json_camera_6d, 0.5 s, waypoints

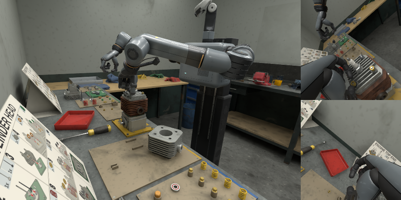R -244 -162 983, -3 95 30, -83 14 -54, 9, tips 17 28 107, 26 64 109, 6 43 74, -13 40 67. L -94 -27 744, -4 95 30, 49 28 -82, 7, tips 18 -30 108, 25 -63 109, 6 -44 75, -13 -41 67. Base. Camera 379, 4 -95 -29
{"right": {"position": [-0.244, -0.162, 0.983], "rotation": [0.560, 0.264, -0.785, -0.828, 0.142, -0.542], "gripper": 0.009, "thumb": [0.017, 0.028, 0.107], "index": [0.026, 0.064, 0.109], "middle": [0.006, 0.043, 0.074], "ring": [-0.013, 0.040, 0.067]}, "left": {"position": [-0.094, -0.027, 0.744], "rotation": [0.871, -0.111, 0.478, 0.489, 0.284, -0.825], "gripper": 0.007, "thumb": [0.018, -0.030, 0.108], "index": [0.025, -0.063, 0.109], "middle": [0.006, -0.044, 0.075], "ring": [-0.013, -0.041, 0.067]}, "base": [0.000, 0.000, 0.000]}

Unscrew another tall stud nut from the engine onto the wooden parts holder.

{"right": {"position": [-0.243, -0.163, 0.982], "rotation": [0.560, 0.264, -0.785, -0.828, 0.142, -0.543], "gripper": 0.009, "thumb": [0.018, 0.027, 0.107], "index": [0.026, 0.064, 0.109], "middle": [0.006, 0.043, 0.074], "ring": [-0.013, 0.040, 0.066]}, "left": {"position": [-0.093, -0.028, 0.744], "rotation": [0.873, -0.114, 0.474, 0.486, 0.285, -0.826], "gripper": 0.007, "thumb": [0.018, -0.030, 0.108], "index": [0.025, -0.063, 0.109], "middle": [0.006, -0.044, 0.074], "ring": [-0.013, -0.041, 0.067]}, "base": [0.000, 0.000, 0.000]}
